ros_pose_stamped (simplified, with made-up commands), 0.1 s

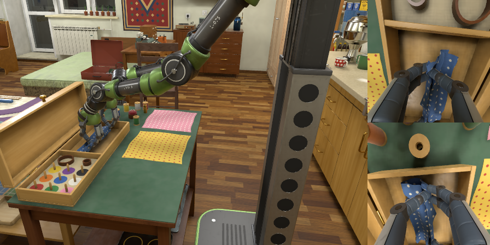R 672 -102 810, 0 0 -100, -100 1 0, 0, tips 0 -5 145, 12 5 147, -12 5 146. L 675 77 810, 0 0 -100, 100 -1 0, 0, tips 0 7 145, 12 -3 147, -12 -4 146. Base. Camera 178 1027 1371, 11 -90 -42, -99 -13 1
right_pose: {position: {x: 0.6725, y: -0.1025, z: 0.8102}, orientation: {x: -0.705, y: 0.709, z: 0.001, w: 0.001}}
right_gripper: {position: 0.0000}
right_thumb: {thumb_x: 0.0000, thumb_y: -0.0051, thumb_z: 0.1453}
right_index: {index_x: 0.0115, index_y: 0.0049, index_z: 0.1467}
right_middle: {middle_x: -0.0115, middle_y: 0.0046, middle_z: 0.1462}
left_pose: {position: {x: 0.6749, y: 0.0768, z: 0.8104}, orientation: {x: -0.711, y: -0.703, z: 0.000, w: 0.002}}
left_gripper: {position: 0.0000}
left_thumb: {thumb_x: 0.0000, thumb_y: 0.0066, thumb_z: 0.1451}
left_index: {index_x: 0.0115, index_y: -0.0028, index_z: 0.1469}
left_middle: {middle_x: -0.0115, middle_y: -0.0039, middle_z: 0.1458}
base: {forward: 0.0000, left: 0.0000, turn_left: 0.000}

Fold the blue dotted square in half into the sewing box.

right_pose: {position: {x: 0.6725, y: -0.1025, z: 0.8333}, orientation: {x: -0.705, y: 0.710, z: 0.001, w: 0.001}}
right_thumb: {thumb_x: 0.0000, thumb_y: 0.0261, thumb_z: 0.1242}
right_index: {index_x: 0.0115, index_y: -0.0199, index_z: 0.1321}
right_middle: {middle_x: -0.0115, middle_y: -0.0197, middle_z: 0.1324}
left_pose: {position: {x: 0.6739, y: 0.0766, z: 0.8345}, orientation: {x: -0.711, y: -0.703, z: 0.001, w: 0.002}}
left_thumb: {thumb_x: 0.0000, thumb_y: -0.0244, thumb_z: 0.1242}
left_index: {index_x: 0.0115, index_y: 0.0224, index_z: 0.1317}
left_middle: {middle_x: -0.0115, middle_y: 0.0195, middle_z: 0.1325}
base: {forward: 0.0001, left: 0.0000, turn_left: 0.000}
